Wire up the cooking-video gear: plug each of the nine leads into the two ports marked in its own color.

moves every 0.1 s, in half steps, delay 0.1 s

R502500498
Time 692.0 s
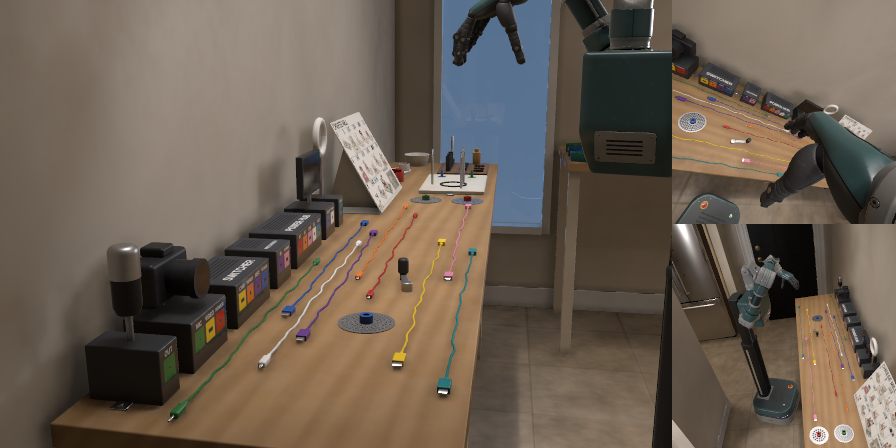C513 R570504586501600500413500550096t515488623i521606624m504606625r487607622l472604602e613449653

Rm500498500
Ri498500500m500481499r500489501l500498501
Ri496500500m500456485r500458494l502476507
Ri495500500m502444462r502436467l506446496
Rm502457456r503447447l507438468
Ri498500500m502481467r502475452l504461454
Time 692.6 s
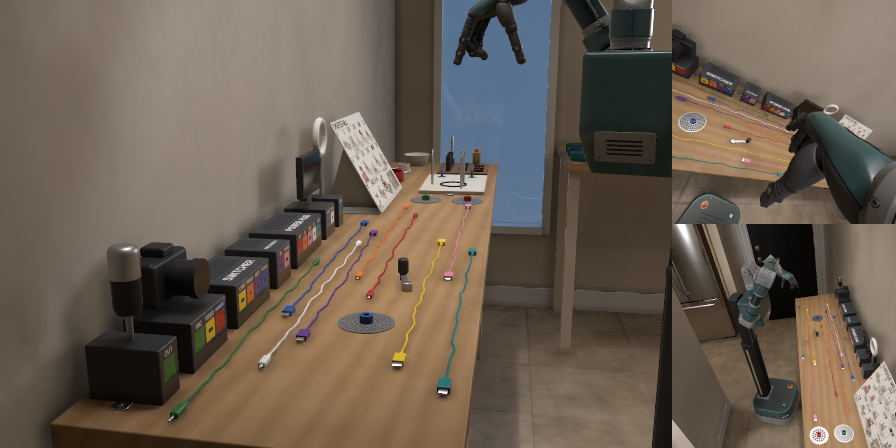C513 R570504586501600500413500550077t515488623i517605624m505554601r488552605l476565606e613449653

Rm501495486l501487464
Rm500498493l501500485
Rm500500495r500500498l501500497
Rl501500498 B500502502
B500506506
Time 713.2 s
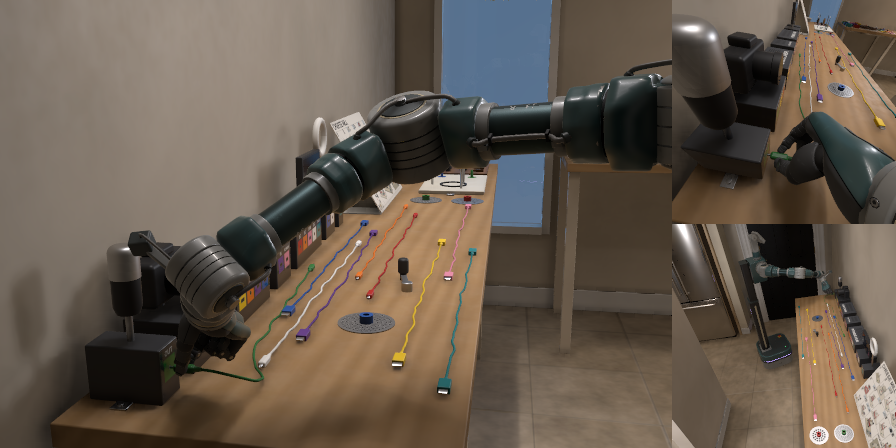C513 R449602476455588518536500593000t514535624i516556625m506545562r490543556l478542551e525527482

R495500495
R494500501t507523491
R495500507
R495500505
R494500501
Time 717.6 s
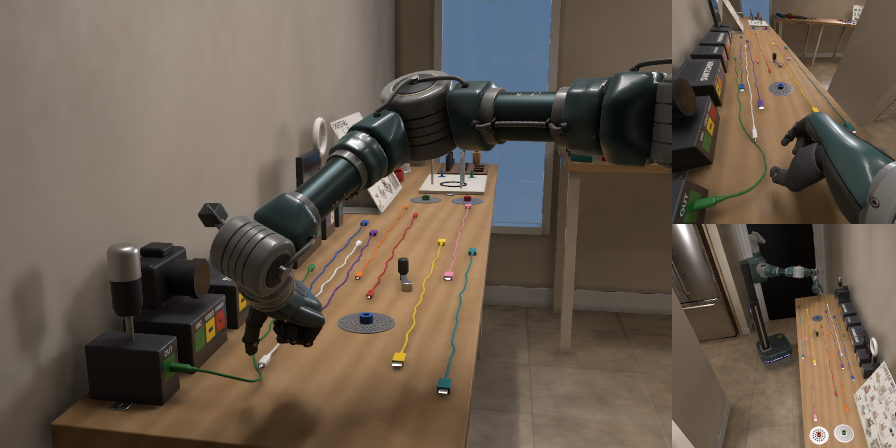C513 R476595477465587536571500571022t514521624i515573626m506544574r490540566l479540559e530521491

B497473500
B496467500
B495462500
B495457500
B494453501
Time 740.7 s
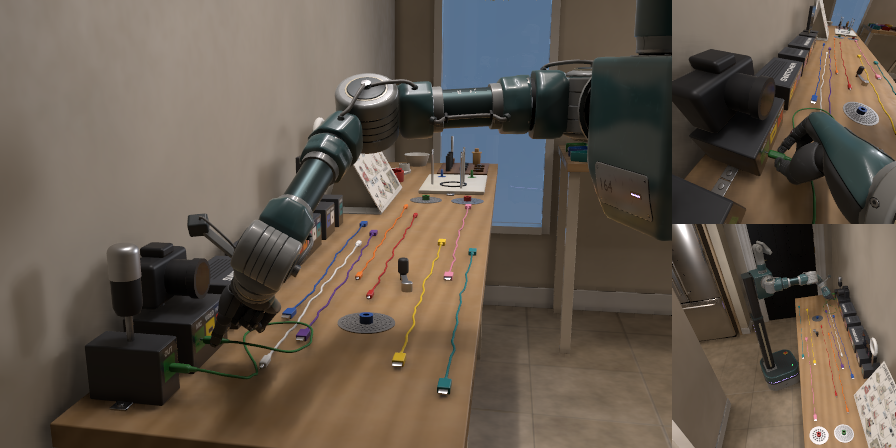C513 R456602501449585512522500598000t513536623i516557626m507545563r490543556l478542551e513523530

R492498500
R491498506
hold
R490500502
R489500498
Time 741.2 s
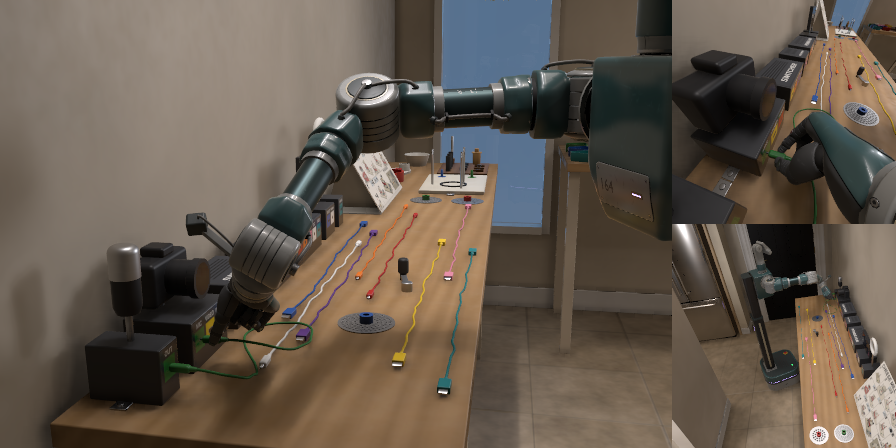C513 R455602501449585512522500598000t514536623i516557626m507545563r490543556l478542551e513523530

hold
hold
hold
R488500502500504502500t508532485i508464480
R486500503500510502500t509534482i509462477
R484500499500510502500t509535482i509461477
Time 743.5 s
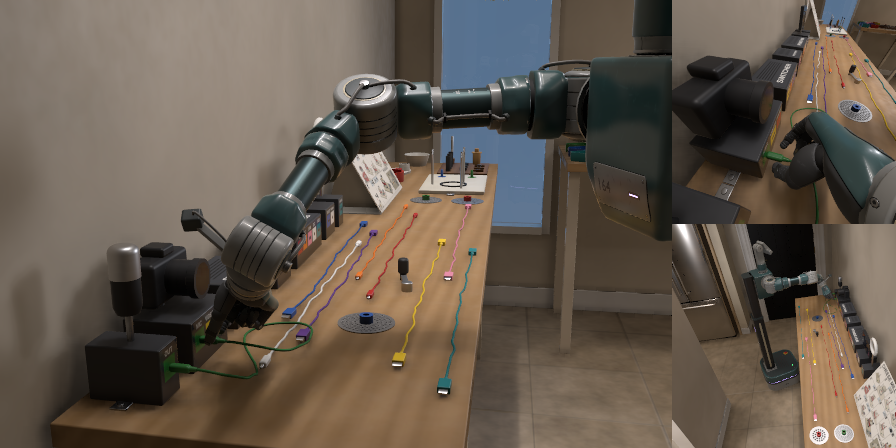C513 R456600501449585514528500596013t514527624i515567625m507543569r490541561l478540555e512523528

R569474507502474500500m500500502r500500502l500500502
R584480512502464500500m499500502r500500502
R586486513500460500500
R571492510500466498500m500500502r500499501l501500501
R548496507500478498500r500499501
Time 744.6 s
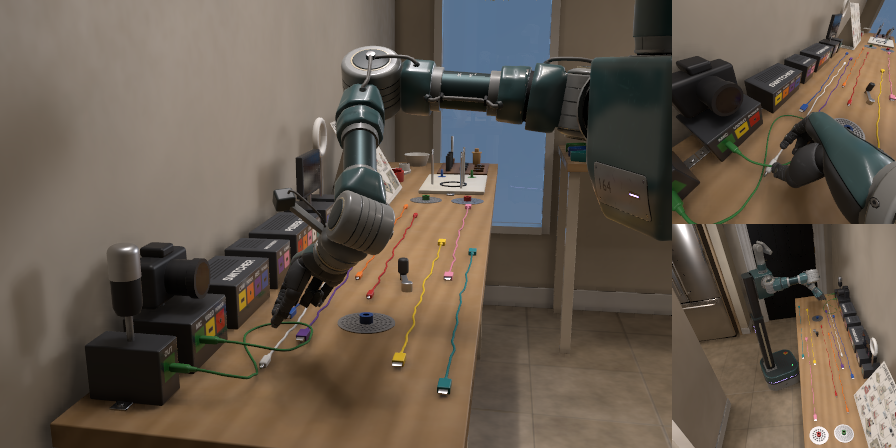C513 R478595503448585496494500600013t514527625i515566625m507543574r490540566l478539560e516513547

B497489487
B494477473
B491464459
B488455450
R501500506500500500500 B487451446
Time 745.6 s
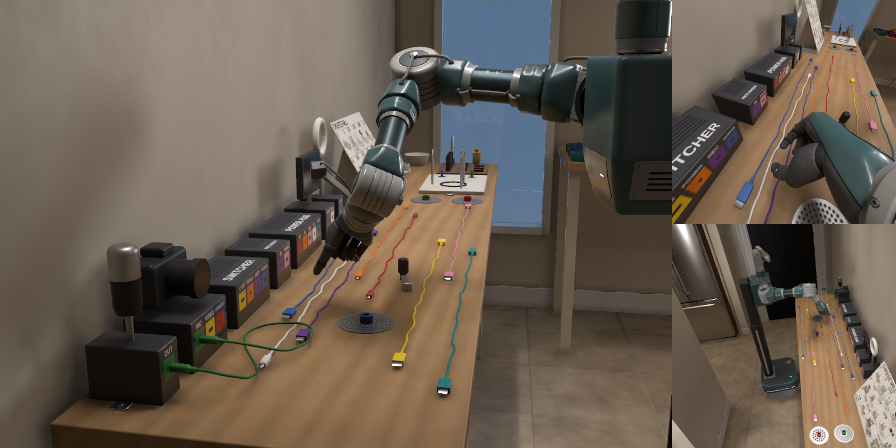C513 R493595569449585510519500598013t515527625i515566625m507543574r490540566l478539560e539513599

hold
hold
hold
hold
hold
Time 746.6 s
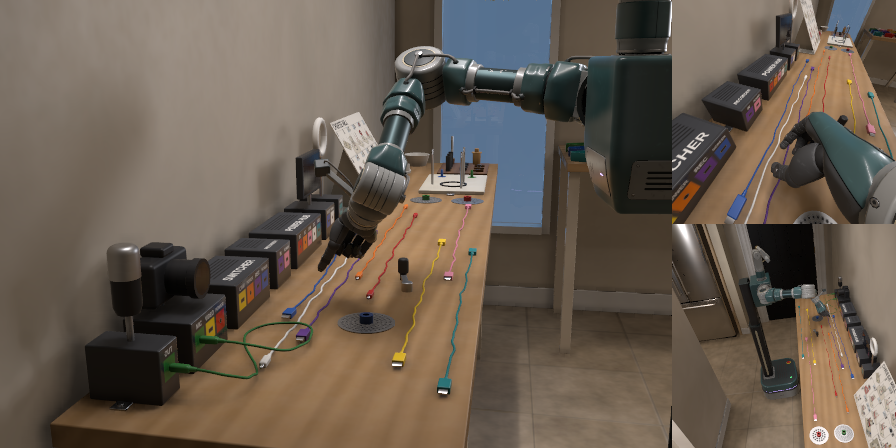C513 R494595572449585511520500598013t515527625i515566625m507543574r490540566l478539560e542513604

R500498498500492500500
R500498498500482500500
R495498497500468500500
R491500496500454500500
R487500494500442500500
R484498493502432500500e539490551
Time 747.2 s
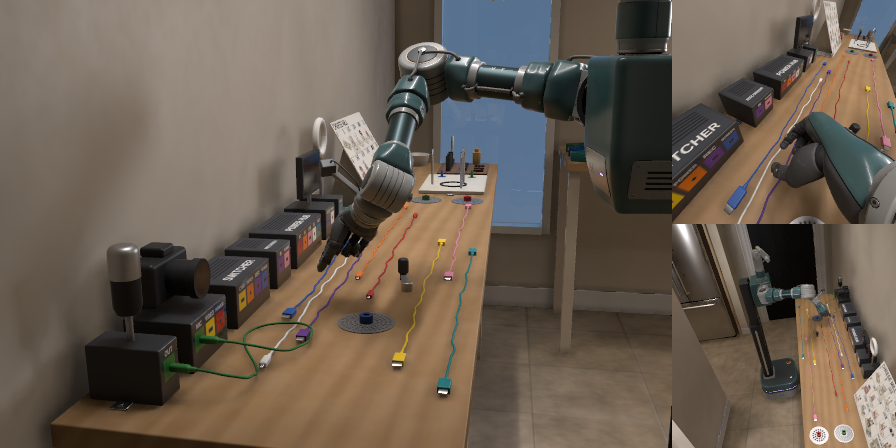C513 R493595571448585500500500600013t515527625i515566625m507543574r490540566l478539560e545511607

R482498489502428500500e550506566
R477498488500428500500e560522574
R477500486500428500500e563532571
R475502487500428500500e564540565
R473510489500428500500e560548555
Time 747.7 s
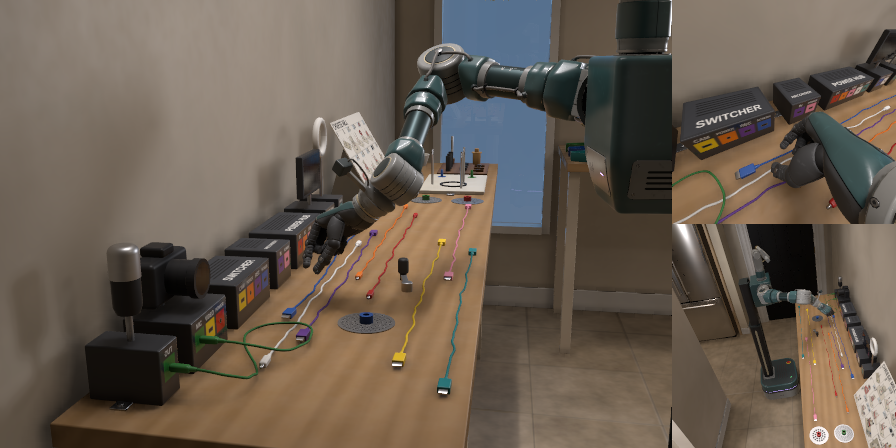C513 R488595568458586471443500582013t515527625i515566625m507543574r490540566l478539560e557512623

R470518492500428500500e549546543
R470526494500434502500e532540526
R473528495500444502500e514532509
R481526496498460500500e502522502
R487514498498474500500e500508500
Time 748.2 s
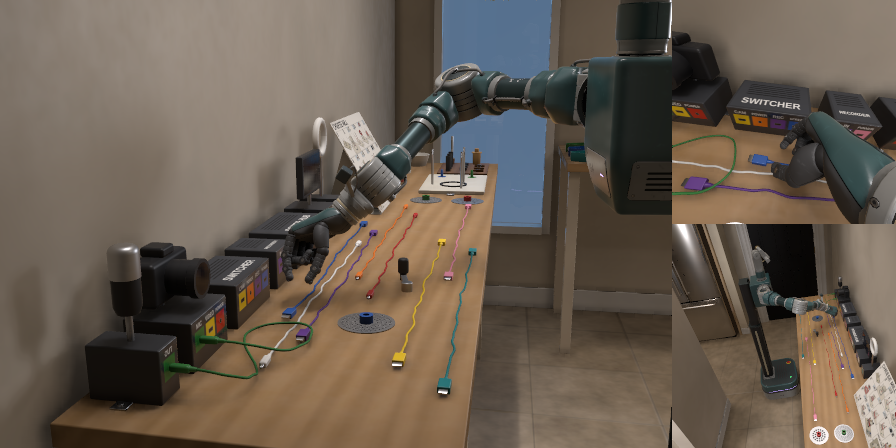C513 R482600565481586453407500538013t515527625i515566625m507543574r490540566l478539560e566522631

R496508499
R500500498500496502500
hold
hold
R502500498
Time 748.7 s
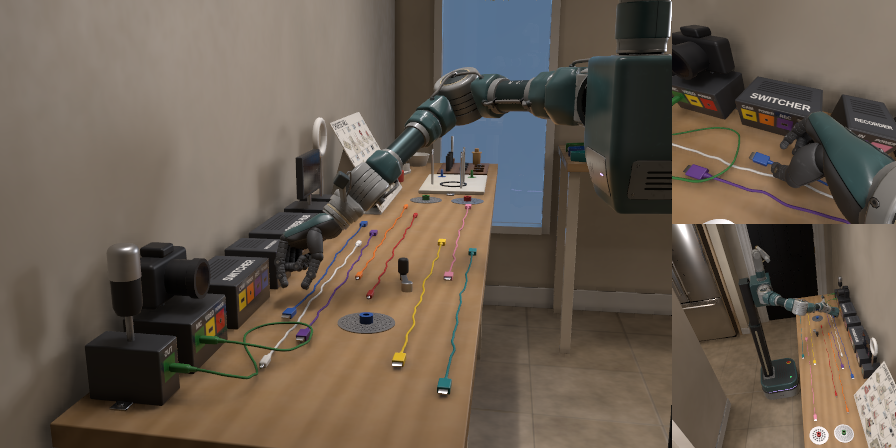C513 R480602565486586450403500526013t515527625i515566625m507543574r490540566l478539560e566523631

hold
hold
R502500498
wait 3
R499508486
R497518476
R495528466
R495532466500500500500
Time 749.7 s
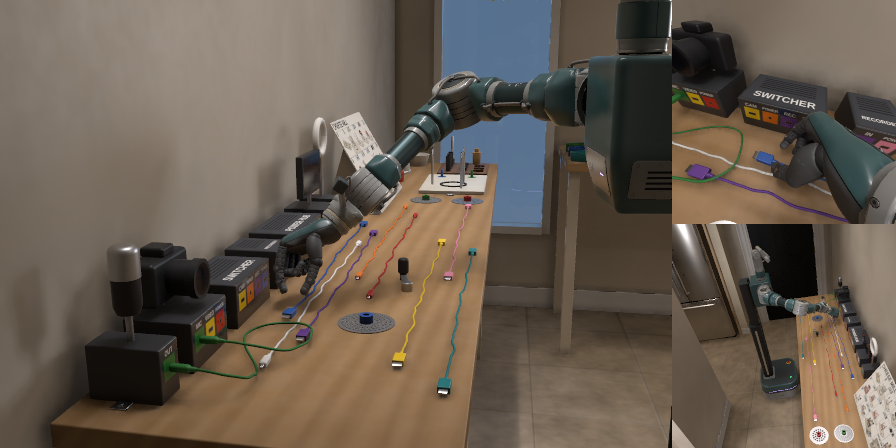C513 R479605562486586450403500526013t515527625i515566625m507543574r490540566l478539560e565525630

R497530476
R500520488
R500508498
R498502500
R498502498
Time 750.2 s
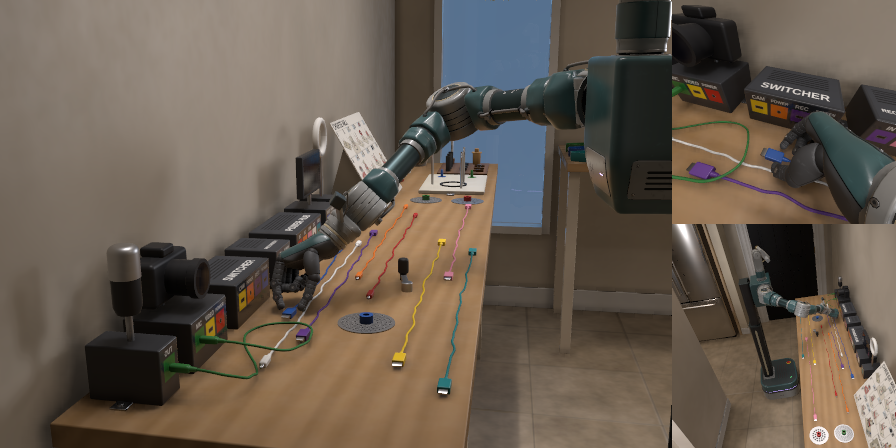C513 R478610559486586450404500526013t515527625i515566625m507543574r490540566l478539560e562531627

R500506498
R502508498
R504510497
hold
R502504498
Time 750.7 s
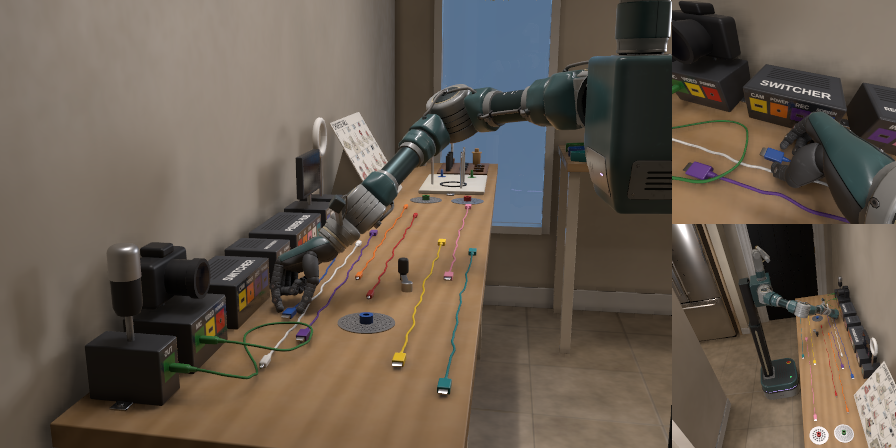C513 R478612559486586450403500526012t516528624i515566625m507543574r490540566l478539560e562532627

Rt499499500
hold
Rt498500500
R504504497t499505500i500495500
R505504497
R505504497t499505500i500495500
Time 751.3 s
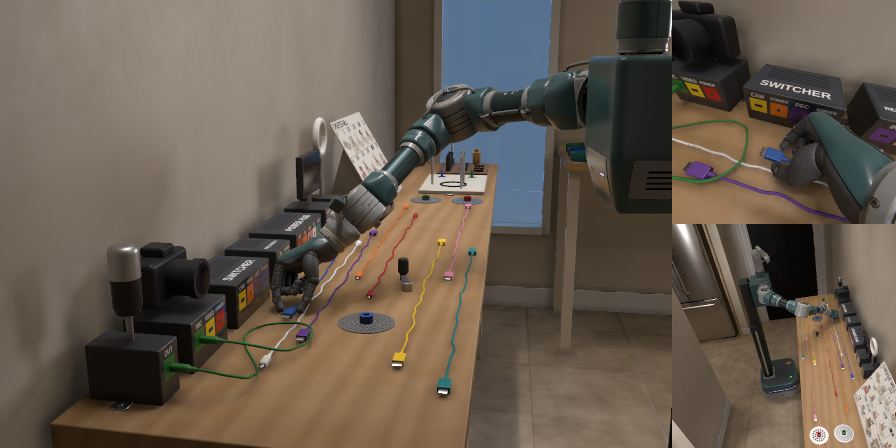C513 R478612559487586450403500526010t516529625i515564625m507543574r490540566l478539560e561532627

Rt499505500i501495500
Rt499505500i501495500
Rt499506498i501494498r500500499
Rt500512496i502488496m500500498r500500497l501501498
R504502497t501519493i503482493m500500497
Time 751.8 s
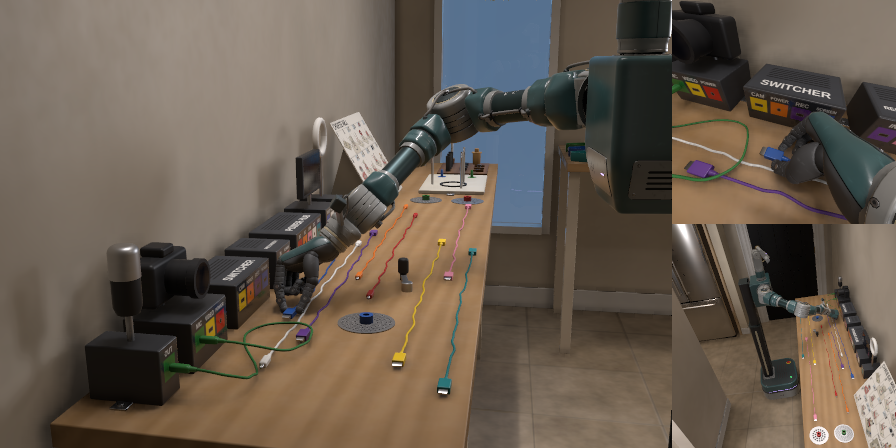C513 R479612559487586450403500526006t516531625i516560626m507543574r490540566l478539560e562532627

R502496498t502528489i505474489r500500497l501500497
R502486498t502532487i505470486m500500497r500500497l500500498
R502474498t502528489i505473488m500500497r500500497l500500498
R504468497t501520493i503481492m500500497r500500497l501500498
R504476497t501515496i502485495m500500497r500500497l501501498
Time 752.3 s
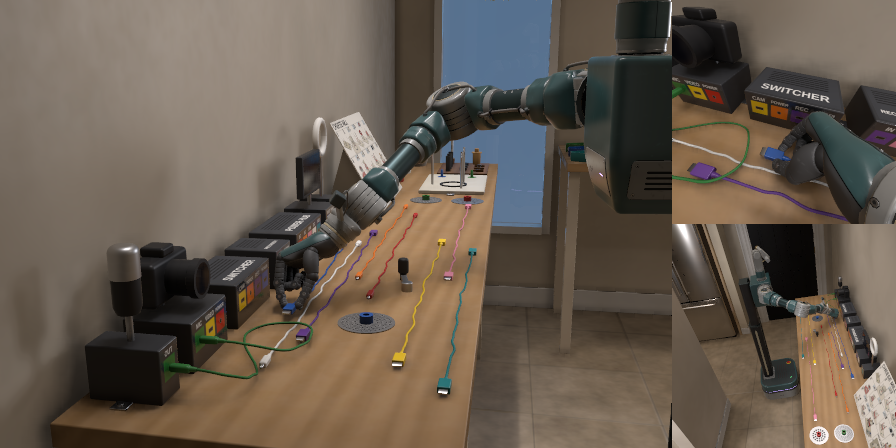C513 R479609558486586450403500526004t516533624i516559626m507543569r490540561l479540556e562531627

Rt501515495m500500497l500501498
Rm500500497r500501497l500500498
Rm500500497l500500498
hold
R506496499
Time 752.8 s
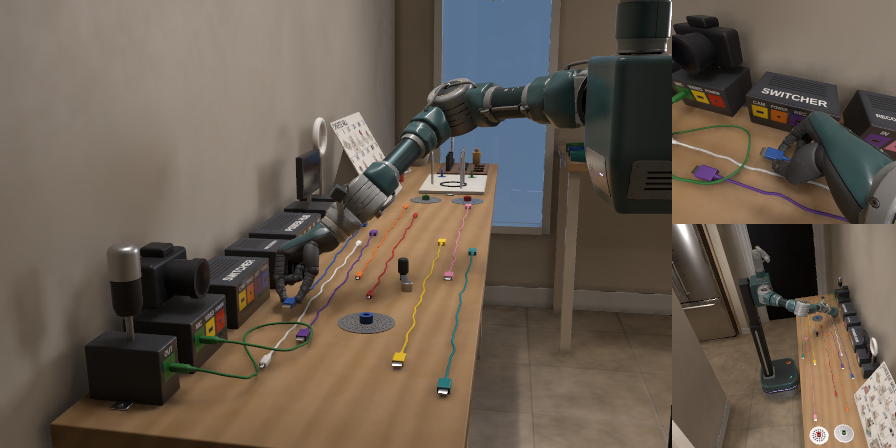C513 R479607558486586450404500526004t516533625i515560626m507543565r490541557l479540552e562529628

R513492502500502500500m500501498r499501499l500501499
R520486506500510500500
R526484509500520500500e522504516
R528488509500534502500m500501500r500502499l500501499e519514513
R526492507500546502500
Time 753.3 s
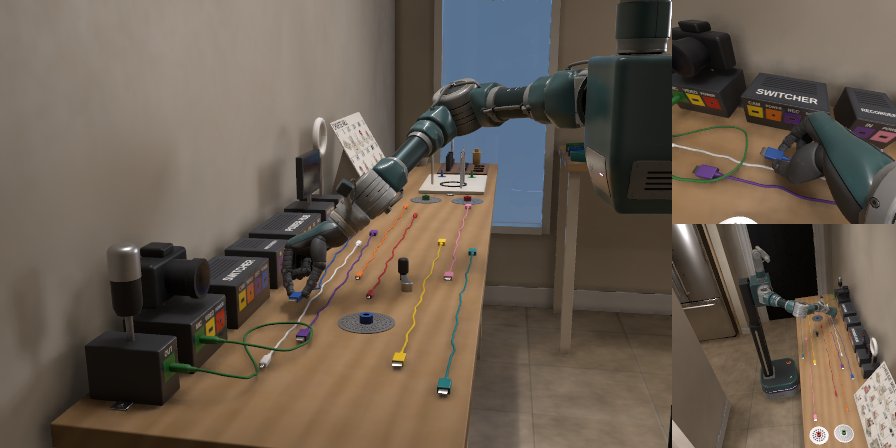C513 R482604560482586452406500535005t516533624i515560626m507544563r490542556l478541551e565529630

R522494506498554502500t501517495i503483494
R517496505499556504500
R515496503501558504500t502520493i504480492
R515492503500558502500t502523491i504477490
R515482505502558502500t502525490i504474488
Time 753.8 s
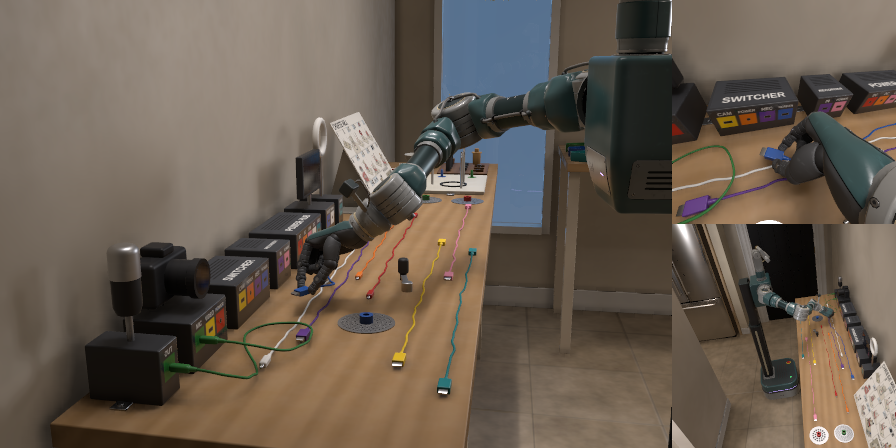C513 R486603563459585465433498574005t516533625i517560626m507545563r490543556l478542551e564536628

R518466507502560500500t503528488i502472486e460506463
R516452509504560497500t506530487i501469484e458496462
R509442513504560497500t508530487e453474460
R495444515504558497500t509530487e448456453
R476452515504558497500t509531486i505470485e444446446
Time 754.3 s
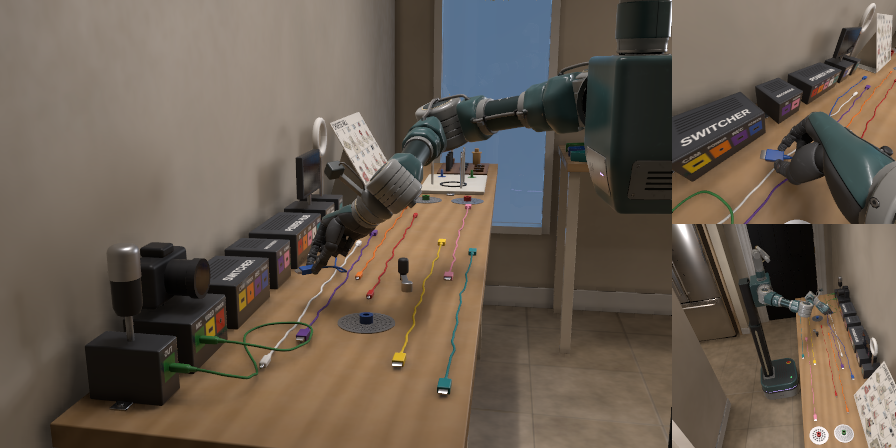C513 R489593567448585491478497597004t513533624i517559626m507545563r490543556l478542551e555537619

R462470516504556497500e444452436
R454488515504552497500t506528488i505473487e450458434
R456512513502542498500t503525490i505476489e459476439
R465532509502528500500t500516495i503484494m500500499e469490447
R481548506500516500500t498514496i502486495e480504463
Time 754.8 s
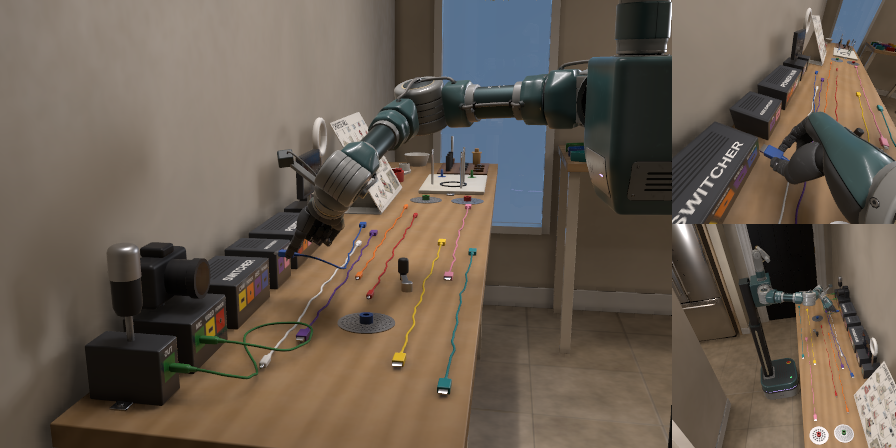C513 R479590572451586515520495598004t519533624i516560625m507545563r490543556l478542551e542526604

R492554502t498516495i503484494
R500550500500502500500t499515495i503485495
R502536498
R502522498
R502508498
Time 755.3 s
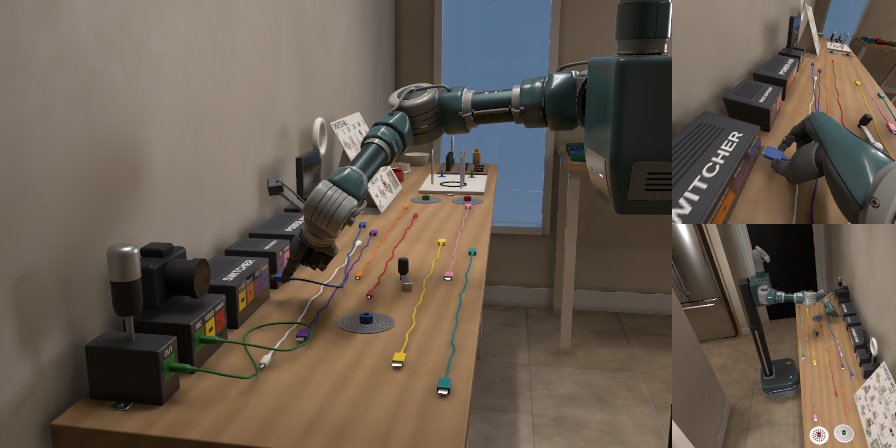C513 R477602573452586517525494597005t517533625i517560626m507545562r490543556l478542551e539529598

hold
hold
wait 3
R502496500
hold
R502498498
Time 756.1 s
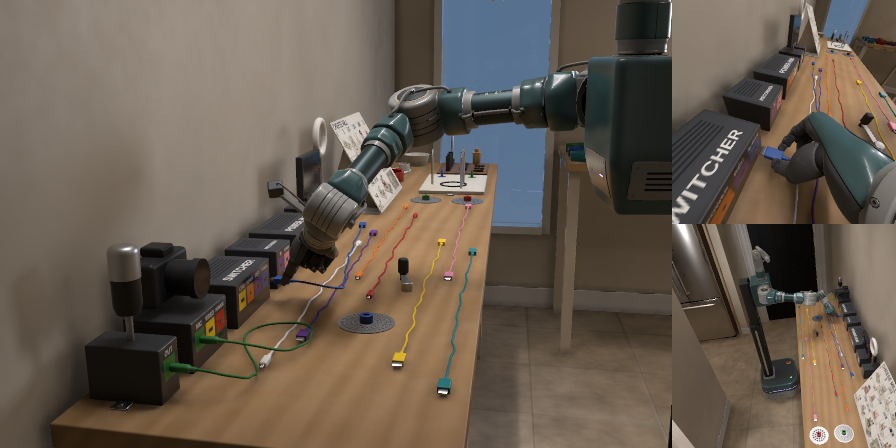C513 R477602573452586517525494597005t517533625i517560626m507545562r490543556l478542551e539530598

hold
hold
R498498498496498499500t501517494i502482493m499500501
R494498499493498497500t501518494i502481493
R494498499495498497500
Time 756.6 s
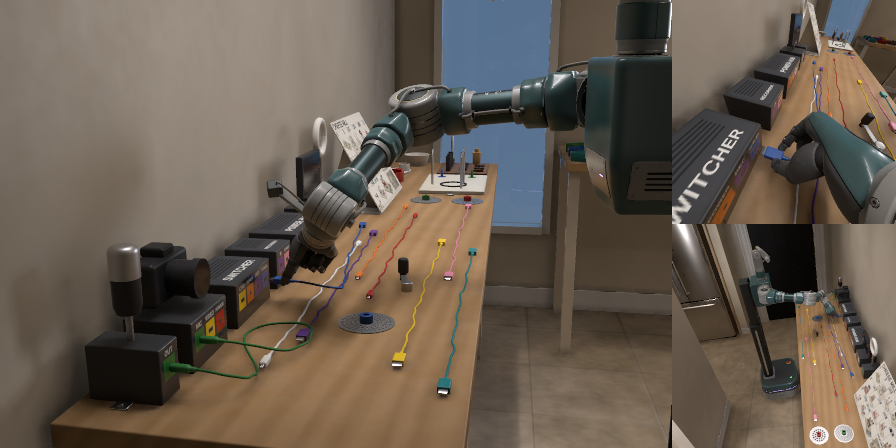C513 R476602573452587515524496597005t517533625i516560626m506545562r490543556l478542551e539530598

R498498498
hold
hold
hold
R500498498
R495498497
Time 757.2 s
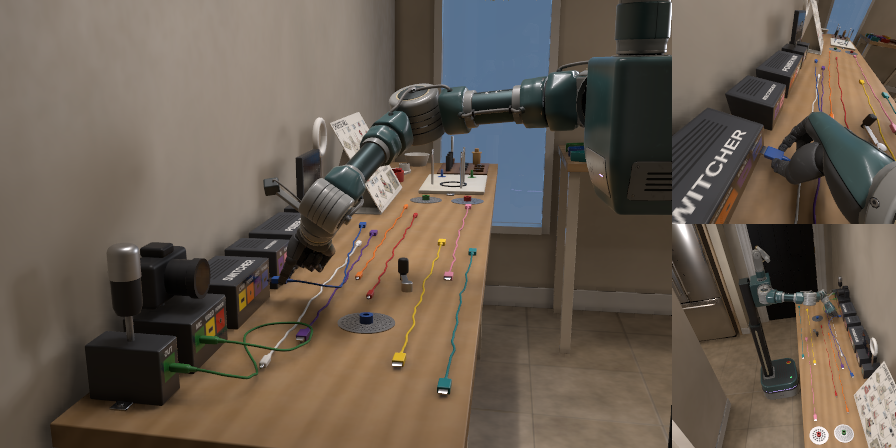C513 R476602573453587514523497597005t517533625i515560626m506545563r490543556l478542551e540530599

R491498498
R492498500
R492498502
R492498502
R489500496500504500500
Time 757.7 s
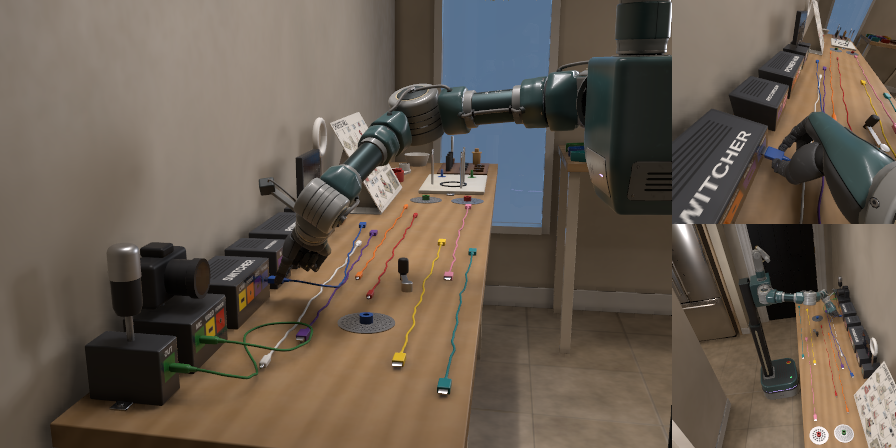C513 R474602573454587514523497597005t516533625i515560626m506545563r490543556l478542551e539530598

R488500492498506500500t502521492i504477490
R489500496498508500500t503525490i505474488
R491498504500506502500t504528488i505470485
R490498502500504502500t504530486i502467482
R491500498500504502500t507534484i506464480
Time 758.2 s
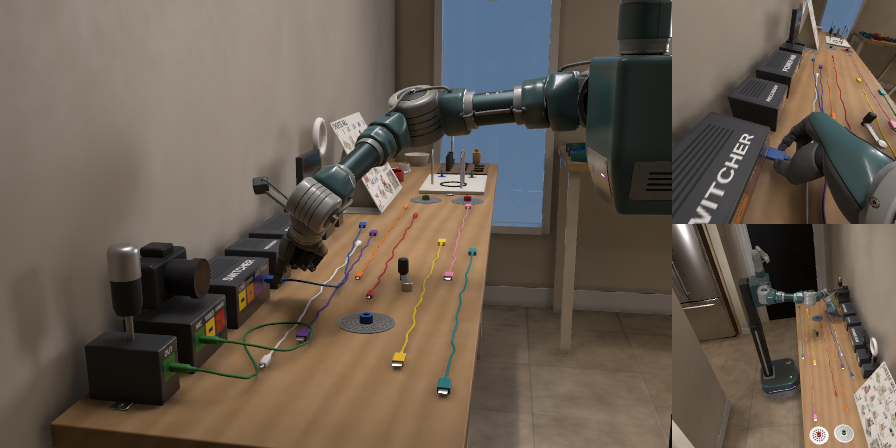C513 R472602573455588516528497596004t513534624i516560626m506545563r490543556l478542551e538530596

Rt509536483i508463480
hold
Ri508464480
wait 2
R490502500500504500500t510537481i508462477
R488502500500508500500i509461477
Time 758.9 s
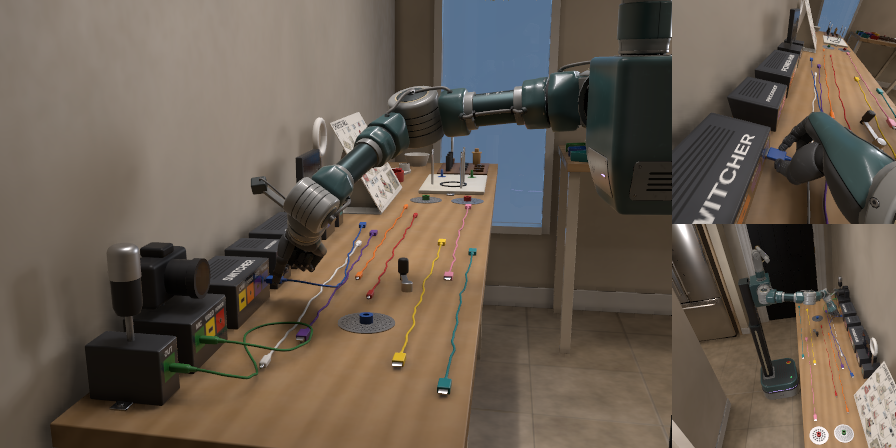C513 R472602573455588516530498595004t513534624i515560626m506545563r490543556l478542551e538531595

R485502499500510502500t511537481
R486502501500508502500i509462478
hold
hold
R492500500
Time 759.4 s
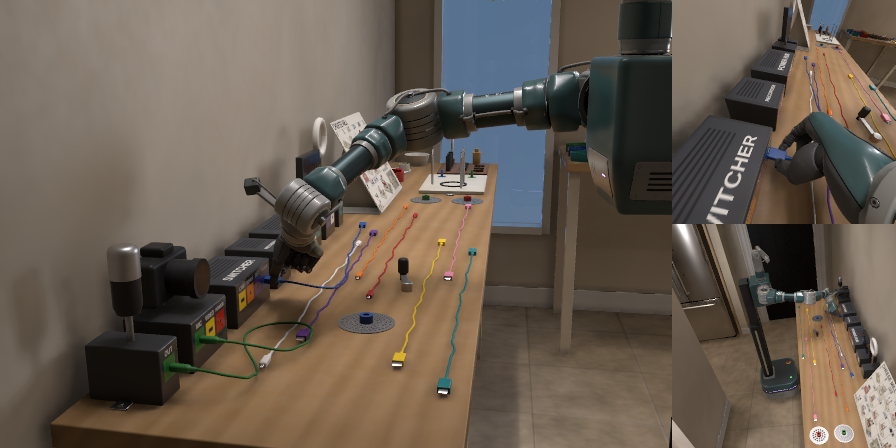C513 R471602573456588519536497593003t512535624i515561626m506545563r490543556l478542551e537532592

hold
hold
R494500499t507519493i504479492
R496500499t500499500i500499500
R498500498i500501500
R500498498t500498500i499501500
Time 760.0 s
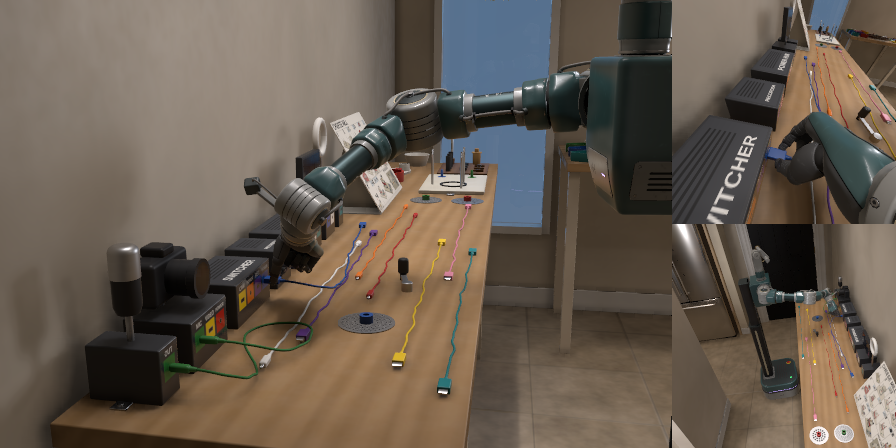C513 R471602573456588519536498593004t512535624i516562626m506545563r490543556l478542551e537532592

R504498497t501498500i500501499
R507496496t501497500i500501499
R511490496t502494500i500504499m500498503r500498504l500499503
R513484495m500499503
R521478492500494500500m500499507r500498507l501498506
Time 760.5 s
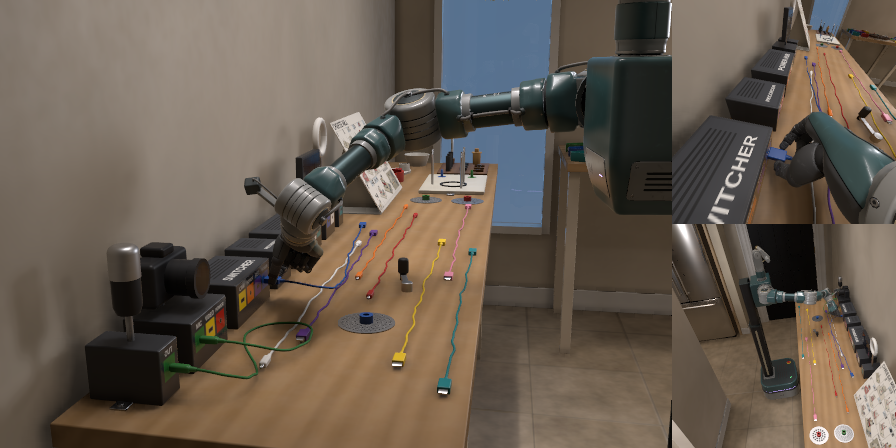C513 R471601573456588519536498593010t513530624i515565625m506545563r490543556l478542551e537531593

R530476486500484500500t501499500i500499500m500501505r500500504l500499503
R540474478500468502500m500500504r500500504l500500503
R547476470500456502500t501500501m500500502r500500502l500500502
R549484462500442500500m500500502r500500502
R542492457500434500500m500500502r500500502
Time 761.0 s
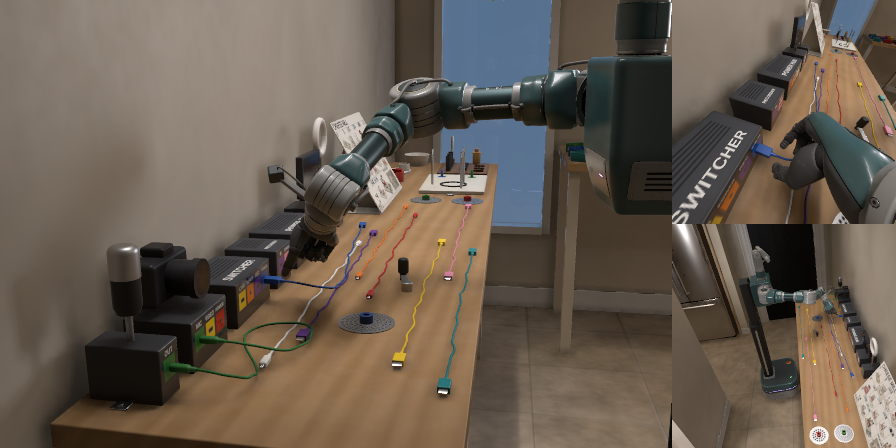C513 R479596569452587510517498599014t514527624i515567625m506544570r490541563l478540557e540526601

R529496451500430502500m500500502l501500501
R517498450498430502500m500500502r500499501
R506498448498430500500m500500502r500499501
R502500449498430500500m500500502l500499501
R500502447498428500500
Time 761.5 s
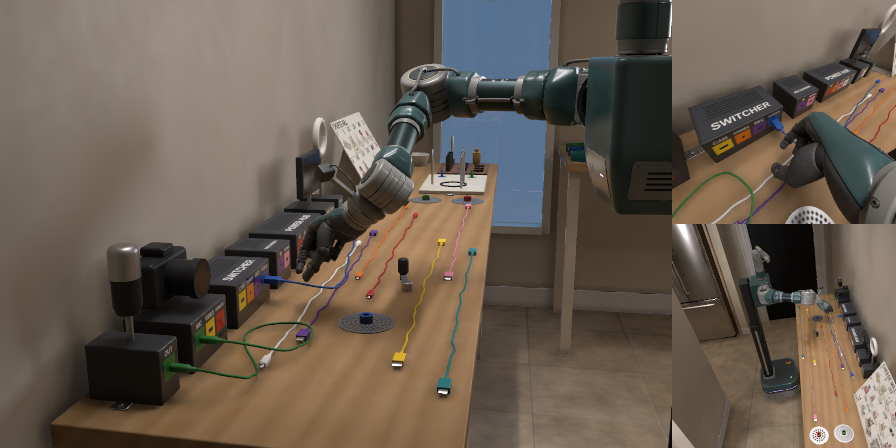C513 R485595556454587481459499591013t515527625i515567625m506543573r490540566l479540558e546520611

R500506451498428500500
R501512455498430500500
R504520458498430500500
R505526464498436500500e518514521
R505528473498446500500
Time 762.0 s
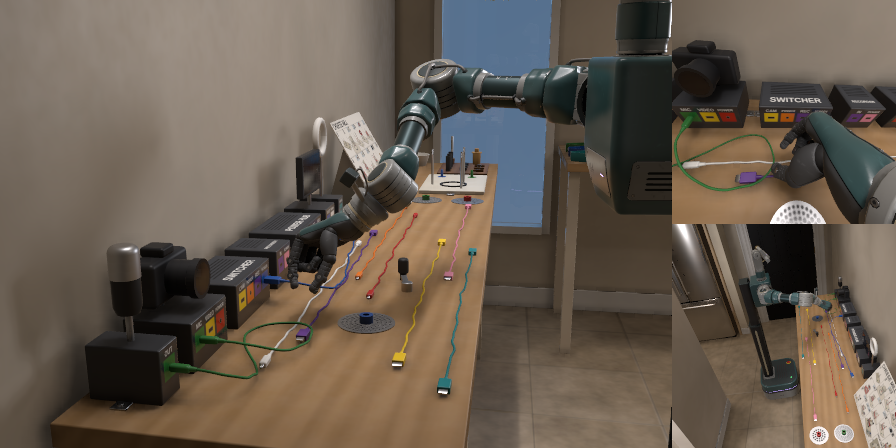C513 R486597543474586456414500551013t515527625i515566625m506543574r490540566l478539559e552519618

R504522481498460500500
R502514487500474500500
R503506493500488500500
R501502496
hold
